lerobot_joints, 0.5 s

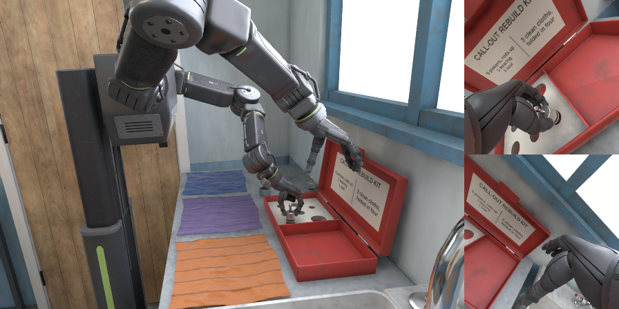R joints -33 120 18 124 61 -41 71, 485 -298 284, 0 0 -100, 100 0 0, 81, tips 13 -10 103, 18 89 104, 3 90 105, -11 90 102, -24 88 86. L joints 75 3 -119 92 32 -72 113, 462 -66 59, 1 -1 -100, -100 0 -1, 20, tips 13 -22 104, 20 -54 105, 5 -54 106, -8 -36 47, -18 -35 43. Torso joints 817. Base. Camera 218 -916 514, 8 96 -28, 99 -10 -5
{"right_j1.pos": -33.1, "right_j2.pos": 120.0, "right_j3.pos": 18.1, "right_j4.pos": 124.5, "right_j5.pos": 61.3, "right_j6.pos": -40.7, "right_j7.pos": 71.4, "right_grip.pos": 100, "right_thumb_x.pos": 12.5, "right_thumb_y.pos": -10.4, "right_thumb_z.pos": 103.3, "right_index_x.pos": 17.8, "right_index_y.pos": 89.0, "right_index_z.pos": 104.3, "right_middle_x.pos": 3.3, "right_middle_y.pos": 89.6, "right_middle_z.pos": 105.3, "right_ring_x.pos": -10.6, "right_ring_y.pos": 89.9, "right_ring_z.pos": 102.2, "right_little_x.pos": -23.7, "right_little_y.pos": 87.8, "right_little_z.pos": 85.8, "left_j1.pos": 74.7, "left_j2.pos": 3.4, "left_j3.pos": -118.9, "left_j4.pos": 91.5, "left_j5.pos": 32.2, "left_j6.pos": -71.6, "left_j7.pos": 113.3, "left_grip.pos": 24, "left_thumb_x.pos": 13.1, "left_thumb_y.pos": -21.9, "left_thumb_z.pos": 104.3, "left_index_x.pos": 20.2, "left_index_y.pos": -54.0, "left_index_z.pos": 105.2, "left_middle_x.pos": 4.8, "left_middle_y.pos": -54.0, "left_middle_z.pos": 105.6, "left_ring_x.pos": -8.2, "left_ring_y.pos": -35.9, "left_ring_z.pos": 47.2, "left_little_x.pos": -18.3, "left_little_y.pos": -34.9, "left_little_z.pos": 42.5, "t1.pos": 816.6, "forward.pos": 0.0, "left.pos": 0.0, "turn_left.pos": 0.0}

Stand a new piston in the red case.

{"right_j1.pos": -33.0, "right_j2.pos": 120.1, "right_j3.pos": 18.1, "right_j4.pos": 124.5, "right_j5.pos": 61.4, "right_j6.pos": -40.7, "right_j7.pos": 71.3, "right_grip.pos": 100, "right_thumb_x.pos": 12.5, "right_thumb_y.pos": -10.3, "right_thumb_z.pos": 103.3, "right_index_x.pos": 17.8, "right_index_y.pos": 89.0, "right_index_z.pos": 104.3, "right_middle_x.pos": 3.3, "right_middle_y.pos": 89.6, "right_middle_z.pos": 105.3, "right_ring_x.pos": -10.6, "right_ring_y.pos": 89.9, "right_ring_z.pos": 102.2, "right_little_x.pos": -23.7, "right_little_y.pos": 87.8, "right_little_z.pos": 85.8, "left_j1.pos": 74.5, "left_j2.pos": 2.5, "left_j3.pos": -120.3, "left_j4.pos": 90.1, "left_j5.pos": 32.0, "left_j6.pos": -70.4, "left_j7.pos": 114.3, "left_grip.pos": 6, "left_thumb_x.pos": 14.1, "left_thumb_y.pos": -38.8, "left_thumb_z.pos": 99.4, "left_index_x.pos": 18.6, "left_index_y.pos": -45.2, "left_index_z.pos": 102.3, "left_middle_x.pos": 4.7, "left_middle_y.pos": -45.2, "left_middle_z.pos": 102.3, "left_ring_x.pos": -9.0, "left_ring_y.pos": -35.7, "left_ring_z.pos": 46.5, "left_little_x.pos": -18.0, "left_little_y.pos": -34.9, "left_little_z.pos": 42.5, "t1.pos": 816.0, "forward.pos": 0.0, "left.pos": 0.0, "turn_left.pos": 0.0}
